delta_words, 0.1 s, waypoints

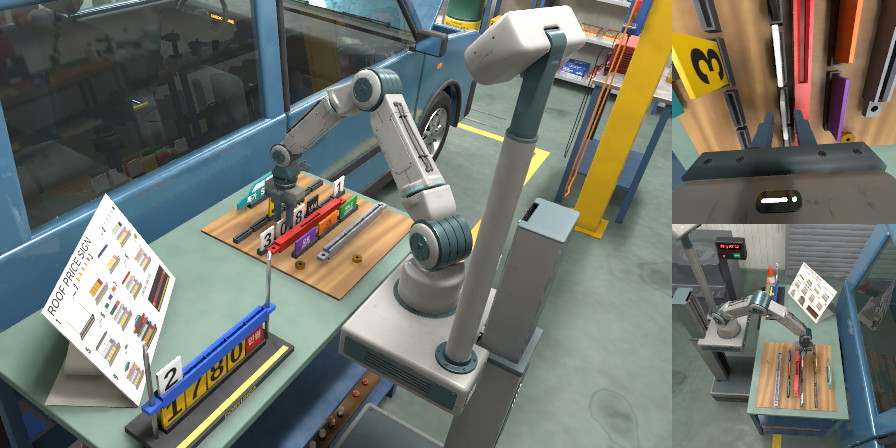R -66 989 1449, 0 100 -1, 84 -1 -54, 28. Base. Camera 1905, 5 56 82, 100 -9 0

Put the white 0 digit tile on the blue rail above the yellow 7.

R down 6 tipaway 0 B500500500
